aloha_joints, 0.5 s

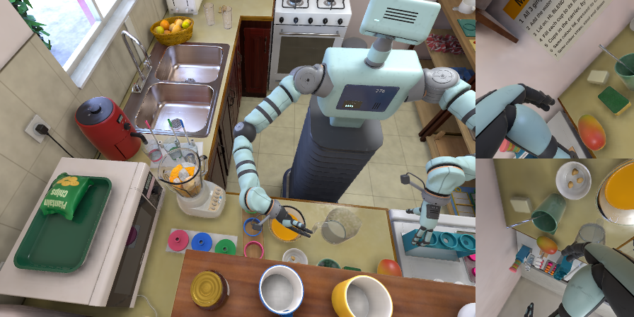R joints 44 54 -30 75 -74 73 -77, 573 -206 1211, 40 88 27, -9 33 -94, 81, tips 13 -26 94, 18 104 94, 3 104 96. L joints 82 50 -65 103 89 -99 100, 525 110 1222, 0 0 -100, -100 0 0, 81, tips 13 10 103, 18 -89 104, 3 -90 105. Torso joints 415. Base. Camera 813 -363 2026, -51 -10 -85, -13 99 -5
[1.430, 0.880, -1.130, 1.797, 1.560, -1.724, 1.751, 1.00, 0.013, 0.010, 0.103, 0.018, -0.089, 0.104, 0.003, -0.090, 0.105, 0.769, 0.936, -0.531, 1.306, -1.292, 1.280, -1.339, 1.00, 0.013, -0.026, 0.094, 0.018, 0.104, 0.094, 0.003, 0.104, 0.096, 0.415, 0.000, 0.000, 0.000]

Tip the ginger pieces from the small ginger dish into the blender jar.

[1.429, 0.879, -1.130, 1.796, 1.559, -1.724, 1.750, 1.00, 0.013, 0.010, 0.103, 0.018, -0.089, 0.104, 0.003, -0.090, 0.105, 0.570, 0.849, -0.379, 1.455, -1.182, 0.966, -0.786, 1.00, 0.013, -0.026, 0.094, 0.018, 0.104, 0.094, 0.003, 0.105, 0.095, 0.415, 0.000, 0.000, 0.000]
